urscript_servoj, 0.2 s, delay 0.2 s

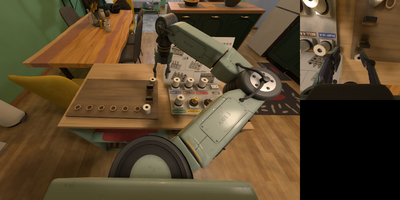R joints 59 102 -77 101 -75 100 41, 711 -57 145, 0 0 -100, -6 100 0, 56. Torso joints 597. Base. Head 1 53. Camera 229 1 538, 60 1 -80, 1 -100 0
servoj([1.0268, 1.7868, -1.3493, 1.7575, -1.3094, 1.7425, 0.7157])
rq_move(136)
set_torso([0.597])
set_base([0.000, 0.000, 0.0000])
set_head([0.0135, 0.9316])

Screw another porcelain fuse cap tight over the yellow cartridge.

servoj([0.8701, 1.7677, -1.4194, 1.6200, -1.3653, 1.7082, 0.0644])
set_torso([0.596])
